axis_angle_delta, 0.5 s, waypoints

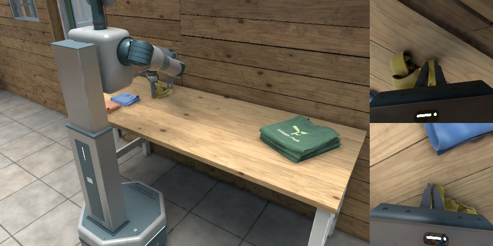R 568 170 816, 0 0 -100, 53 85 0, 5. L 765 176 822, -7 9 -99, 60 -79 -12, 17. Base. Camera -887 -1212 1648, 70 53 -47, 59 -81 -3

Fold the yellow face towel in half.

right position: 0.0 0.0 -0.3; rotation: 0.27 0.74 -0.62 0.1; gripper: 0.7
left position: 0.0 0.0 -0.3; rotation: 0.88 0.47 0.00 0.5; gripper: 1.4
base: 0.0 0.0 0.0
